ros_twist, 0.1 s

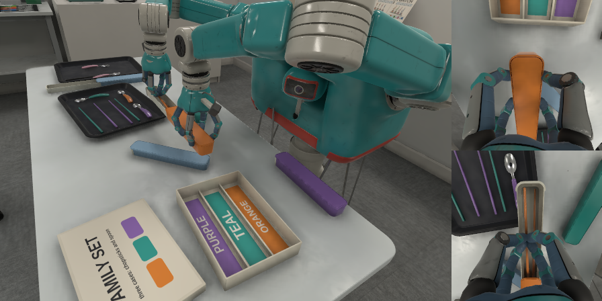R 413 -281 110, 0 -13 -99, -69 71 -9, 3, tips 0 -8 121, 8 0 121, 0 8 122, -9 0 122. L 406 -25 98, -1 0 -100, 71 70 -1, 57, tips 0 35 123, 35 0 122, 0 -35 122, -35 0 122. Base. Camera 663 496 455, -45 -68 -57, -85 52 6

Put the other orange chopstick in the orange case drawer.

right_twist: {linear: {x: 0.000, y: 0.000, z: 0.000}, angular: {x: 0.00, y: 0.00, z: 0.00}}
right_gripper: {position: 0.034}
right_thumb: {thumb_x: 0.000, thumb_y: -0.027, thumb_z: 0.007}
right_index: {index_x: 0.031, index_y: 0.000, index_z: 0.002}
right_middle: {middle_x: 0.000, middle_y: 0.040, middle_z: 0.003}
right_ring: {ring_x: -0.040, ring_y: 0.000, ring_z: 0.006}
left_twist: {linear: {x: 0.000, y: 0.000, z: 0.000}, angular: {x: 0.00, y: 0.00, z: 0.00}}
left_gripper: {position: 0.042}
left_thumb: {thumb_x: 0.000, thumb_y: 0.000, thumb_z: 0.000}
left_index: {index_x: 0.000, index_y: 0.000, index_z: 0.000}
left_middle: {middle_x: 0.000, middle_y: 0.000, middle_z: 0.000}
left_ring: {ring_x: 0.000, ring_y: 0.000, ring_z: 0.000}
cmd_vel: {linear: {x: 0.000, y: 0.000}, angular: {z: 0.00}}
